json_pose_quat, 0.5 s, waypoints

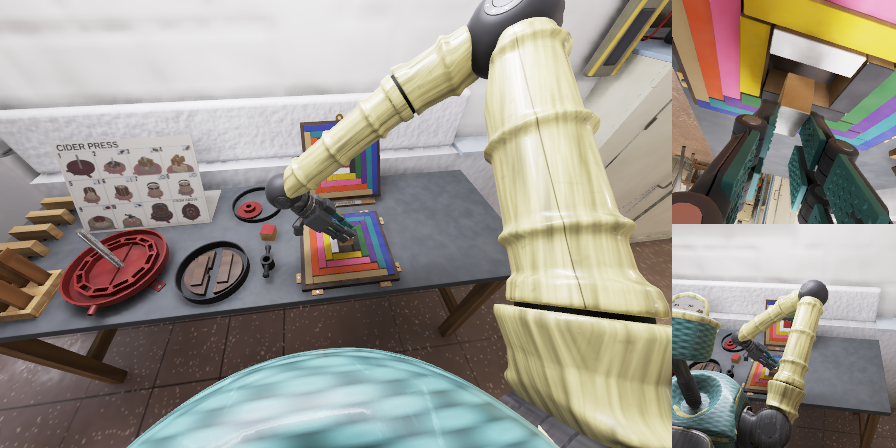R 591 -99 809, 0 -67 -74, 100 -1 1, 21. Base. Camera 129 -11 1348, 68 -9 -73, -13 -99 0
{"arm": {"position": [0.591, -0.099, 0.809], "rotation": [0.254, 0.663, 0.657, -0.252], "gripper": 0.021}, "base": [0.000, 0.000, 0.000]}

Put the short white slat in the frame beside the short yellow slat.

{"arm": {"position": [0.590, -0.098, 0.801], "rotation": [0.249, 0.663, 0.659, -0.252], "gripper": 0.014}}
